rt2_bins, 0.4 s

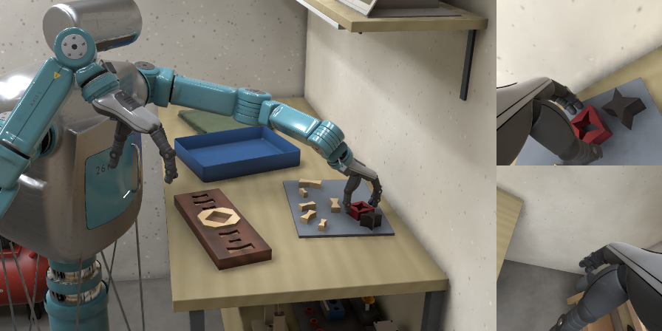R 462 -329 1154, 0 0 -100, 100 0 0, 96, tips 15 -12 123, 21 106 124, 4 106 125. L 701 293 857, 1 1 -100, -62 -78 -2, 64, tips 15 -8 125, 21 -86 126, 4 -87 125. Base. Camera 1051 -1198 1588, -38 84 -38, 91 41 1

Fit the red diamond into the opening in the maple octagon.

0 128 128 128 128 128 128 0 128 128 128 128 128 128 128 128 128 128 128 128 128 128 128 145 128 118 128 128 138 128 128 138 128 128 128 128
